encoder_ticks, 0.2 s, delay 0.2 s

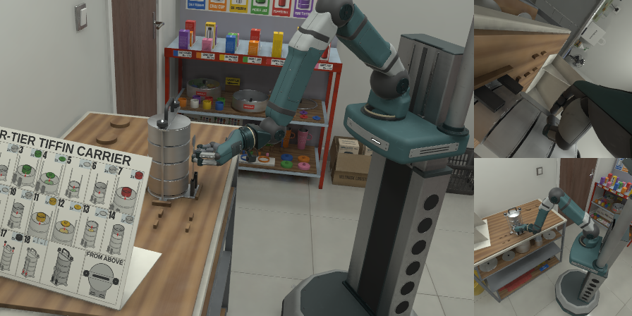R joints -7 43 116 -63 -87, 706 48 1040, 86 -50 -13, 50 87 -3, 0, tips 17 35 106, 19 54 108, 6 44 64. Torso joints 702. Base. Camera 1079 1163 1620, -37 -82 -45, -92 38 6
1967,2540,3373,1333,1061,0,17,35,106,19,54,108,6,44,64,702,0,0,2048

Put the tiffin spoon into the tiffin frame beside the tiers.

1966,2551,3367,1329,1061,0,18,37,105,19,51,106,6,44,64,702,0,0,2048
